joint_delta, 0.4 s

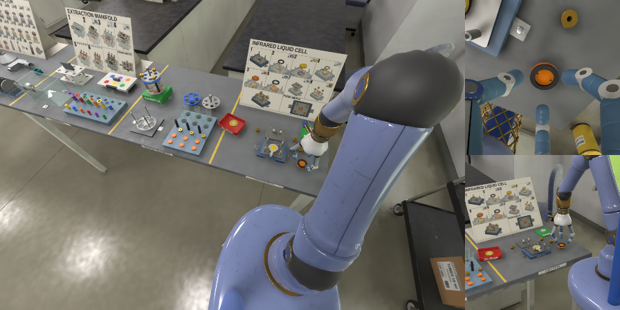R joints -1 23 -10 122 7 37 83, 435 -52 58, -1 0 -100, -13 -99 0, 50, tips 0 -33 146, 29 17 147, -29 17 146. Torso joints 528. Base. Camera 7 164 702, 52 10 -85, 18 -98 0

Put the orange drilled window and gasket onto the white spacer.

R501528503507512465502500t500500500i500500500m500500500 B500500500
